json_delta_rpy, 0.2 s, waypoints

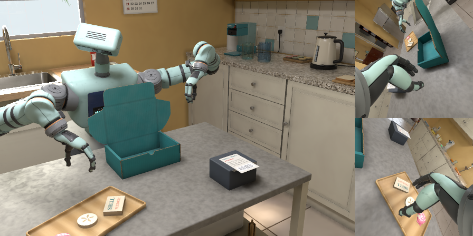R 639 -277 141, -2 1 -100, 78 63 -1, 69, tips 13 -2 104, 18 80 105, 3 80 105. L 458 244 206, 0 0 -100, -51 86 0, 26, tips 13 -20 104, 18 -58 105, 3 -58 105. Base. Camera 1549 -487 605, -80 49 -34, 53 85 -3

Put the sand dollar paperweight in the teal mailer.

{"right": {"position": {"x": 47.5, "y": -12.0, "z": -13.8}, "rotation": {"roll": -0.5, "pitch": -1.0, "yaw": -17.5}, "thumb": {"thumb_x": 0.2, "thumb_y": 1.0, "thumb_z": -0.1}, "index": {"index_x": -0.1, "index_y": -0.4, "index_z": -0.2}, "middle": {"middle_x": 0.0, "middle_y": 0.2, "middle_z": 0.0}}, "left": {"position": {"x": 0.0, "y": -0.1, "z": -0.4}, "rotation": {"roll": 0.0, "pitch": 0.1, "yaw": 0.0}, "thumb": {"thumb_x": 0.1, "thumb_y": 0.3, "thumb_z": 0.0}, "index": {"index_x": -0.2, "index_y": -0.3, "index_z": 0.0}, "middle": {"middle_x": 0.0, "middle_y": 0.1, "middle_z": 0.0}}, "base": {"forward": 0.2, "left": -0.2, "turn_left": 0.0}}
